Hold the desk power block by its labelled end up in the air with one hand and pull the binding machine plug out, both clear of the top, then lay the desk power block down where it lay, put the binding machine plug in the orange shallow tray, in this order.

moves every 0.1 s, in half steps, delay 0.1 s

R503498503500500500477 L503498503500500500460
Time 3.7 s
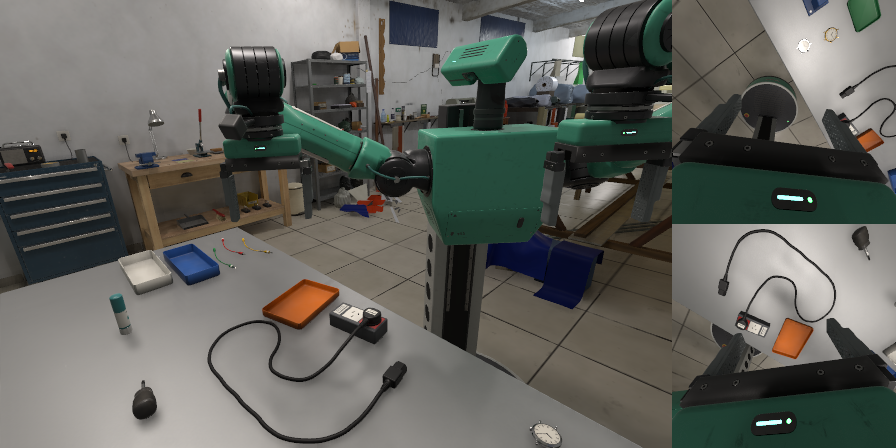C520 R470544385500600500400500501110e446501474 L583542359500600500400500500110e670501391

R507508509498494499500 L494504508498504501460
R516522519493486496500 L479512514492508502461
R523538531488478493500 L462520521488514503500
R527548538483472492500 L451524526487518506500
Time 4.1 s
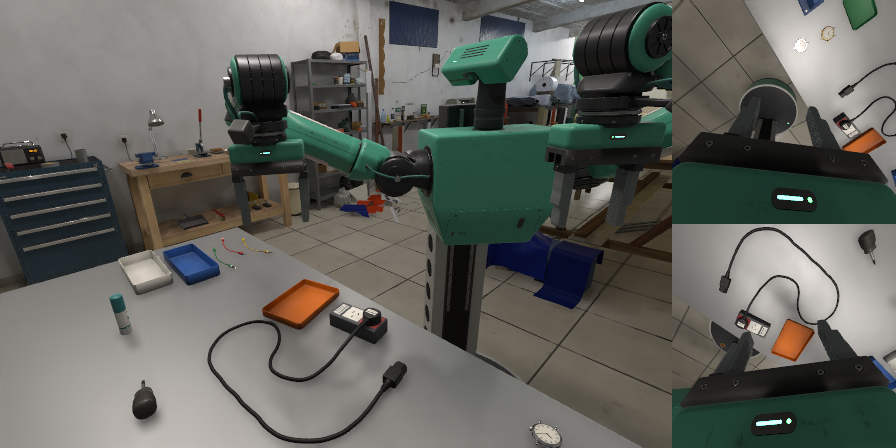C520 R473548388503600495400502492087e442510478 L579544361499600496400499506062e668501390

R529548536486472494500 L451524526487516506500
R527540530488478495500 L461522523489514505500
R525532524490480494500e477634486 L470520519489512505500
R527528522490480494500e488678456 L469518517489512505500
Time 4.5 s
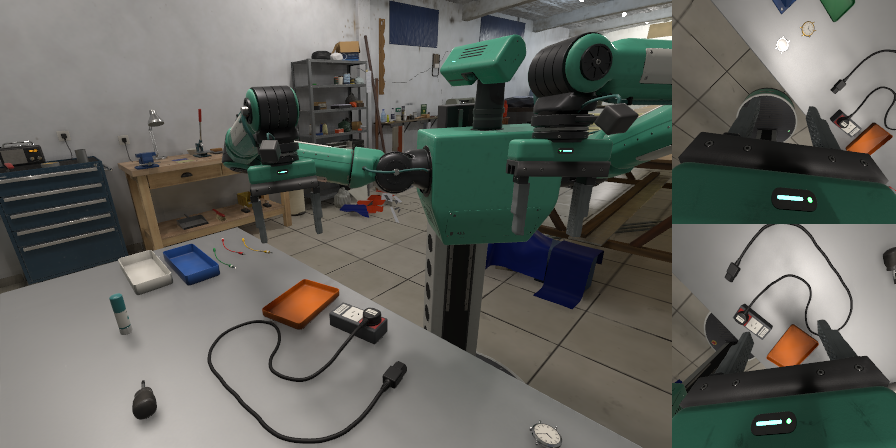C520 R478557394509599486403505474087e435537479 L570549365495599487401497517062e664502390

R526536528490476494500e505700445 L458522522489516505500e473502499
R527552538488472493500e522686469 L447528527487518504500
R529558546483470492500e532654504 L441530533483522507500
R534558549483468492500e533622528 L439532536481522507500
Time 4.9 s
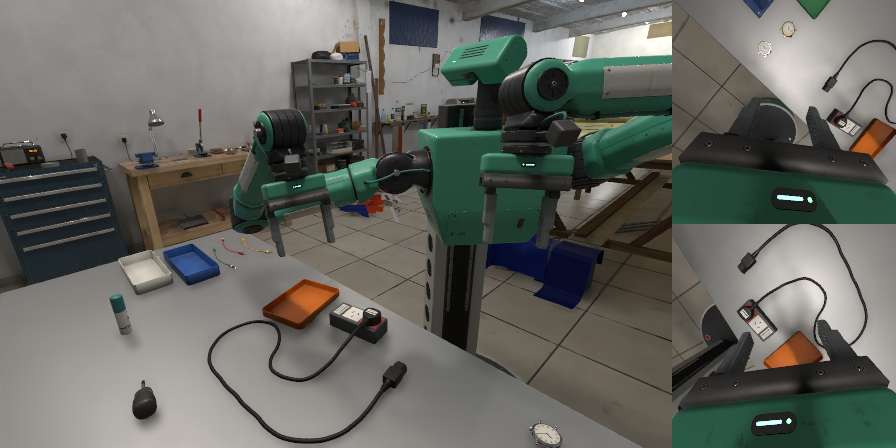C520 R483567400517596478411506456087e439575472 L559555370490597479404496529062e658502389

R537558550483466492500e534602547 L439532536481522507500
R536556546483466490500e534586563 L437532534481522507500
R534558547483468490500e537576575 L436532532483522507500
R536562546483466490500e542568584 L437534534483524507500
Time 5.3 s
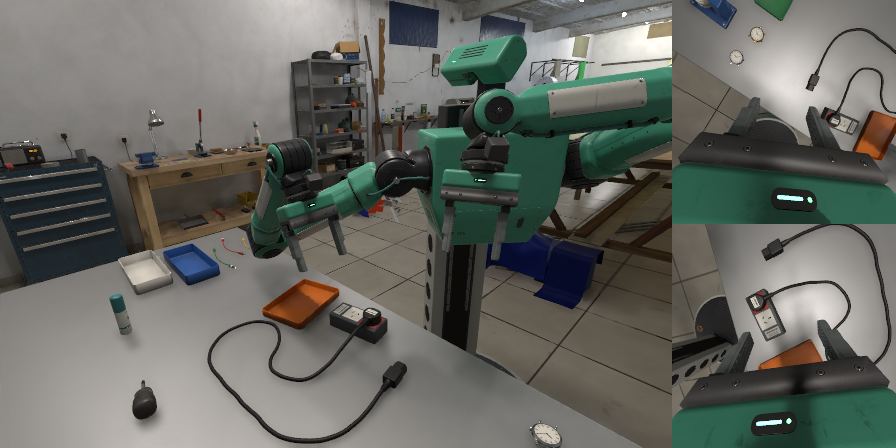C520 R490579409529591472424504435087e447595484 L546563377481593469411497545062e649504390

R535570542483468492500e544554598 L441530533483522507500
R532578539486472494500e544534612 L446528531483520507500
R523576529490482494500e535510602 L454524527487516506500
R509568516e522496579 L459520524489514505500
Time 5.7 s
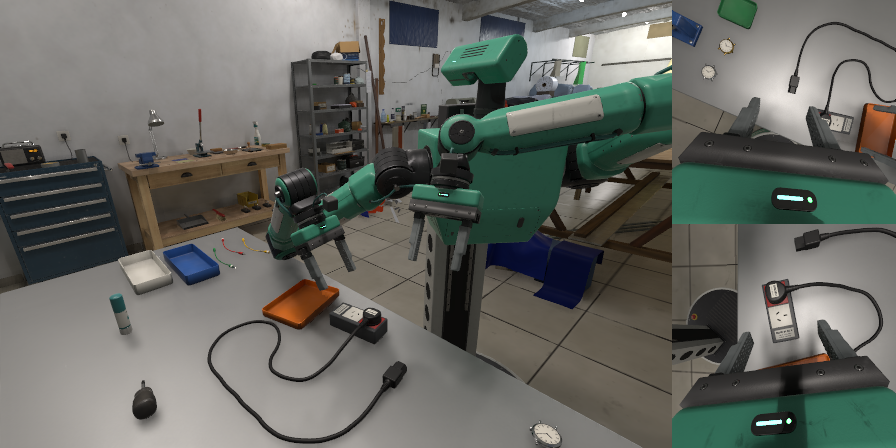C520 R497594416538587470438500421087e455602504 L535569382472588462418499557062e640505390

R497498503498500501500 L502494501500498500500
L520490490
hold
R497498505
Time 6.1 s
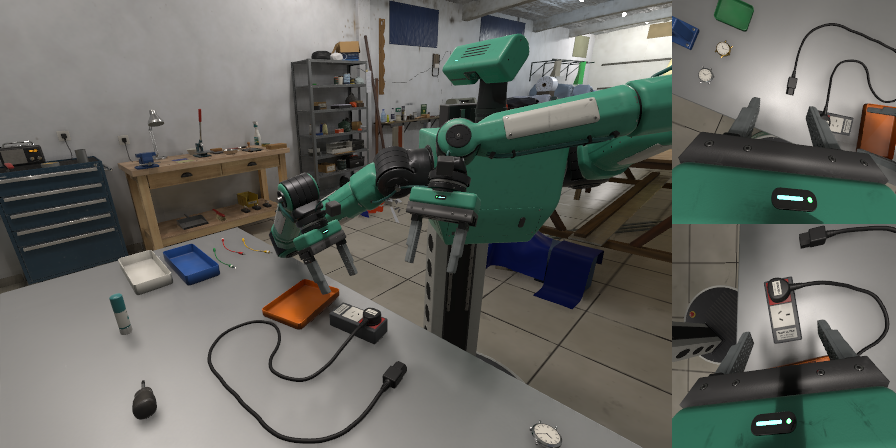C520 R497594416538588470438499421087e455602504 L535569382473588462418499557062e640505390

hold
R499500502500500500500 L499496502
R499500502e491484507
Re487476512
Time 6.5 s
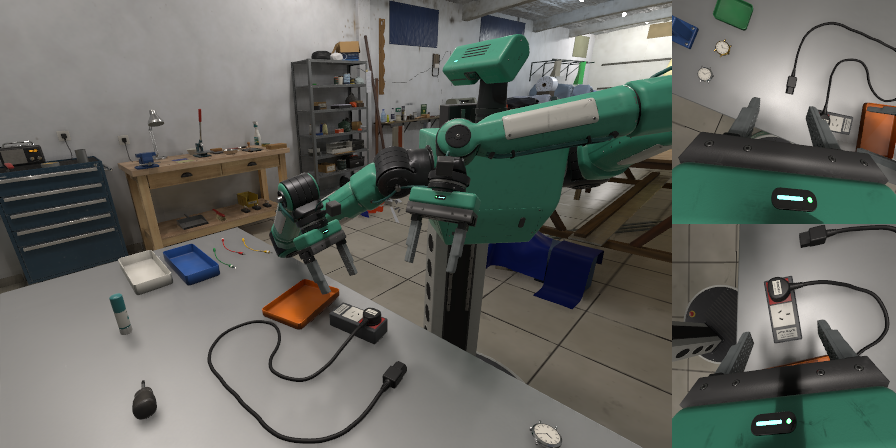C520 R497594416538588470438499421087e455602505 L535569382473588462418499557062e640505390

Re485470513
R504496501
L508498500500500500500
hold
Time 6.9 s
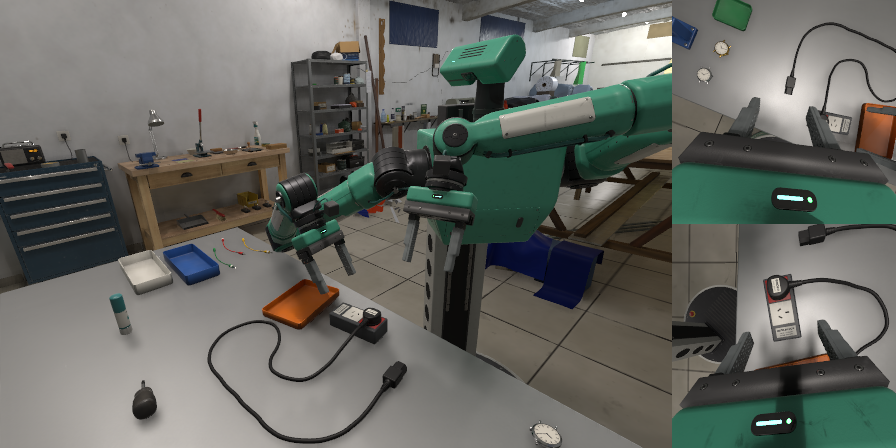C520 R496594416538588470438499421087e453598506 L535568382473588462418499557062e641505390

hold
R501498502
R502492501 L501494502
R502484501e500484500 L502484501e498488499
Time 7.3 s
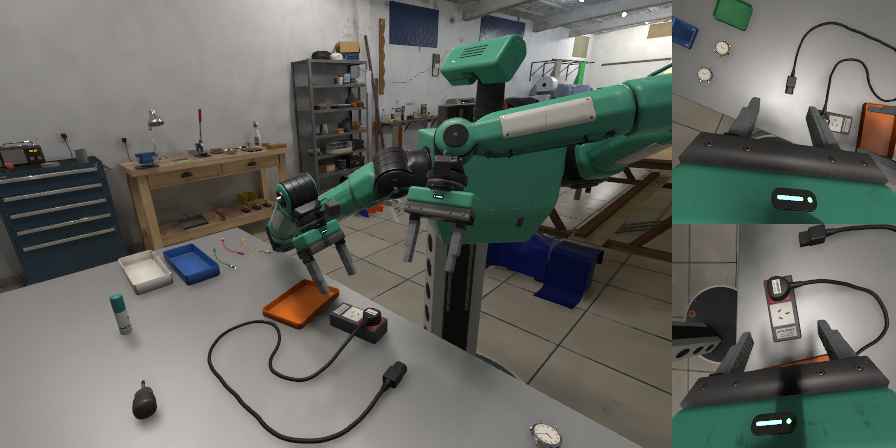C520 R496593416538588470438499421087e452598506 L535568382473589462418499557062e641505390

R502472501e501472502 L502472501e498476499
R503462503e503462503 L503460503e498464499
R503454503e499456498 L503452503e498458501
R501444502e495450495 L502442501e499452502
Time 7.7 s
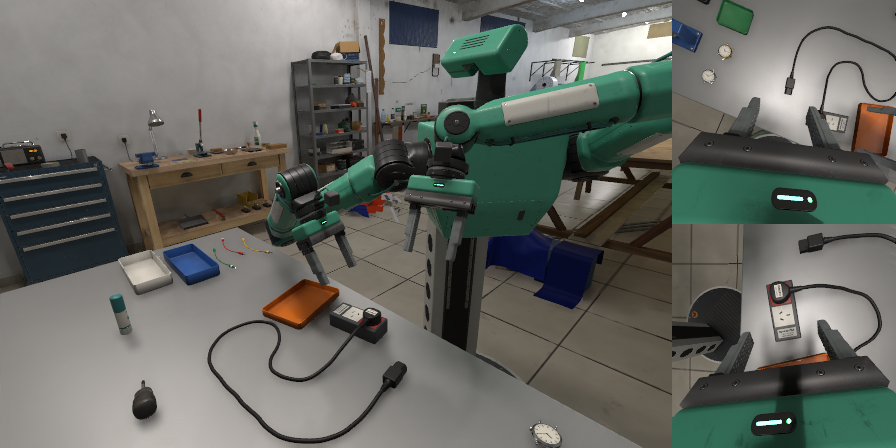C520 R496586416538588470438499421087e452591506 L535561382473589462418499557062e641498390

R501444502e494452493 L502446501e498456501
R502450501e497456497 L502452501e498458501
R502458501e502460499 L503460503e498460499
R503460503e502458501 L503460503e498460499
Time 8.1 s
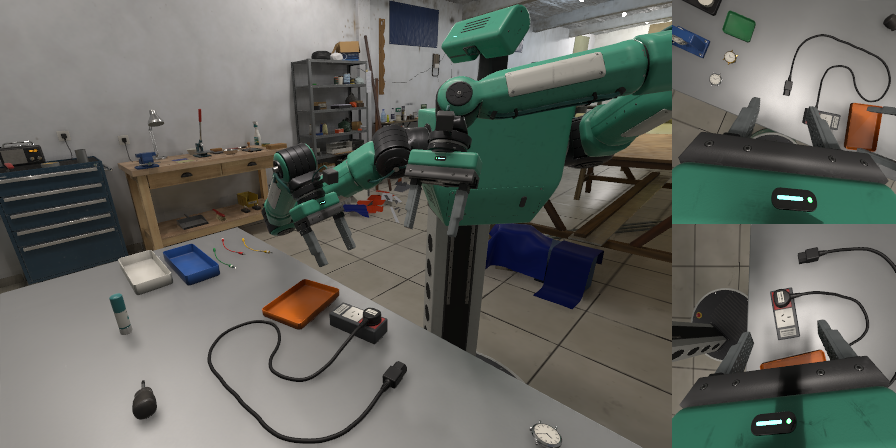C520 R496576416538588470438499421087e452581505 L535551382473589462418499557062e641488390

R501456504e501456502 L503456503e498460499
R501454502e498456499 L502454501e498458501
R502456501e499458498 L502456501e498460501
R502460501e500460500 L502460501e498462499
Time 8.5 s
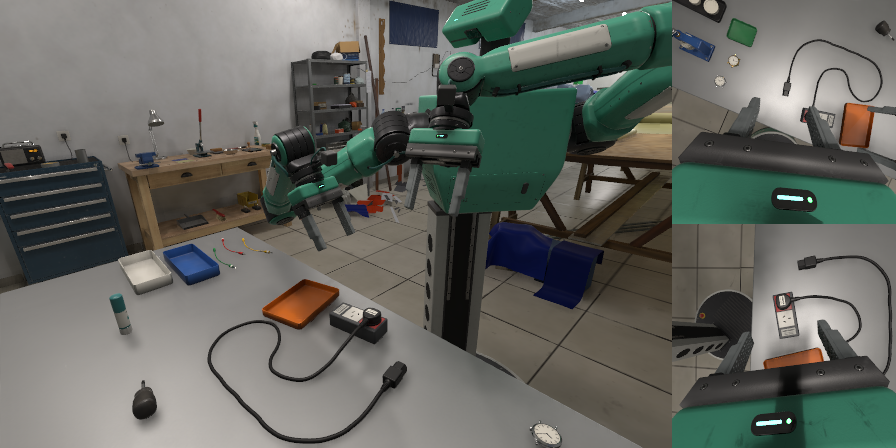C520 R496567416538588470438499421087e452572505 L535542382473589462418499557062e641479391

R502458501e500458500 L501458504e498462499
R503454503e500458500 L503454503e498460499
R503454503e500456500 L503454503e498460499
R503458503e501458502 L502458501e498460499
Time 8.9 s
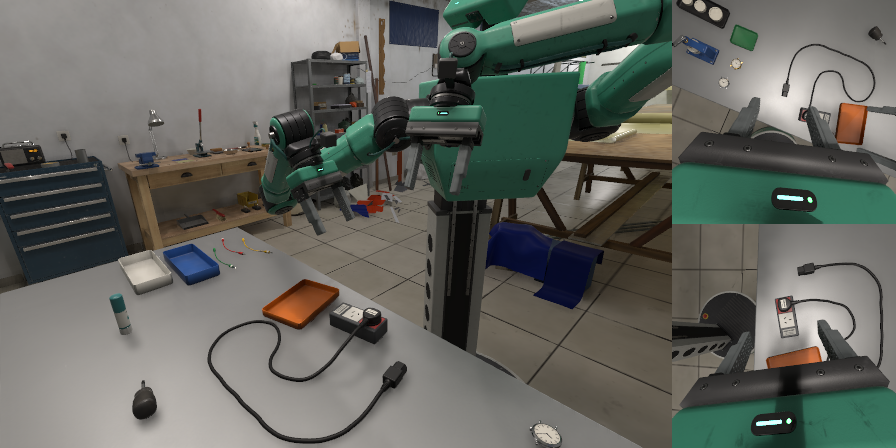C520 R496558416538588470438499421087e452564505 L535533382473589462418499557062e641471390

R502458501e500458500 L502458501e496460499
R501454502e499456498 L502456501e496458499
R501456502e500456500 L503456503e498458499
R503458503e501458502 L503458503e498460499
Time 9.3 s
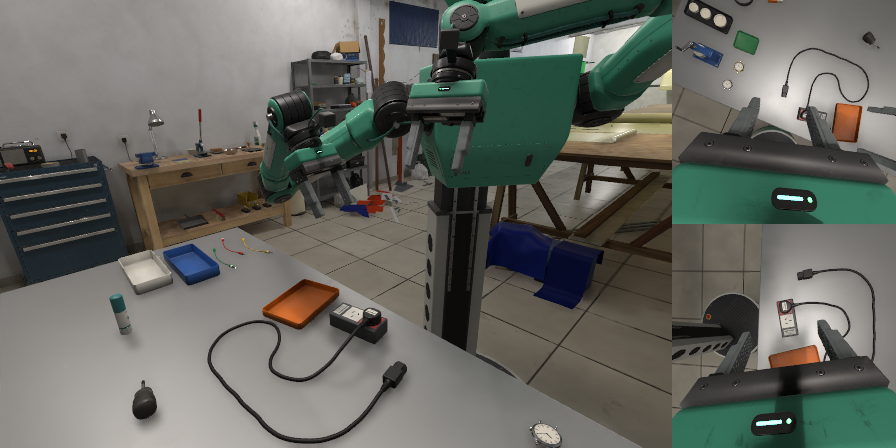C520 R496549416538588470438499421087e452555505 L535524382473589462418499557062e641462390

R503464503e503460503 L503462503e496464499
R502470501e505466505 L502470501e495468497
R502484501e503480503 L501484502e495482497
hold
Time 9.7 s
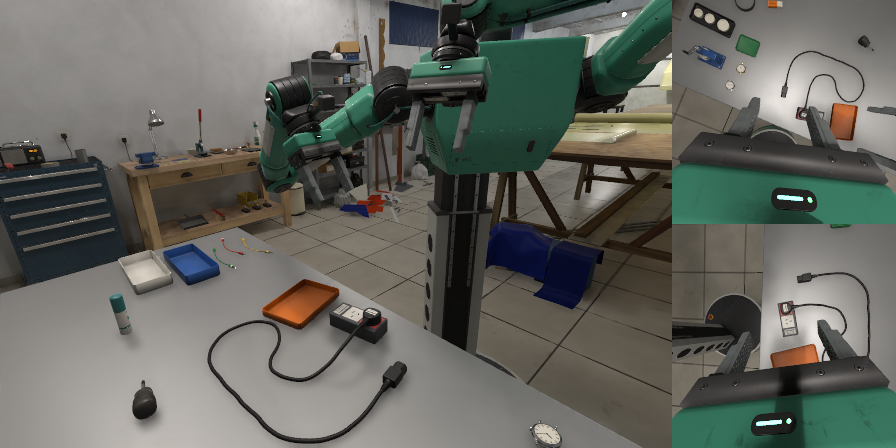C520 R496544416538588470438499421087e453548506 L535518382473589462418499557062e641455390

hold
L503496503
hold
R503496503
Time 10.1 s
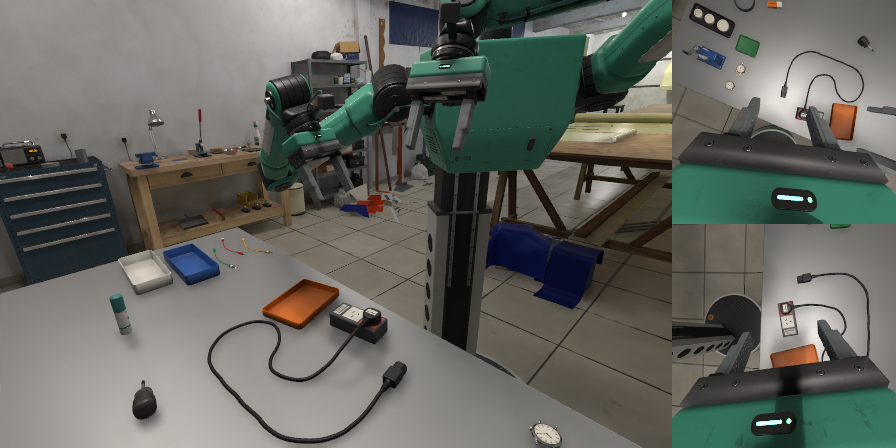C520 R496544416538588470438499421087e453548506 L535519382473589462418499557062e641455390

R503510503 L503508503
R503536503 L499532504500502500500
R503564503 L498558507
R501584504 L496578507498502501500
